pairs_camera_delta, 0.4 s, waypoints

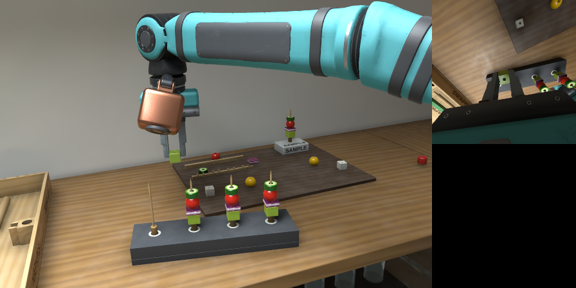R -85 13 771, 5 95 32, 99 -8 7, 22. Base. Camera 419, -5 -95 -32

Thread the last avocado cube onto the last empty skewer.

position x=-39 y=+20 z=-100 rotation rx=-0.4 ry=-1.5 rz=-0.6 grip=-3 | base forward=+0 left=+0 turn_left=+0.0
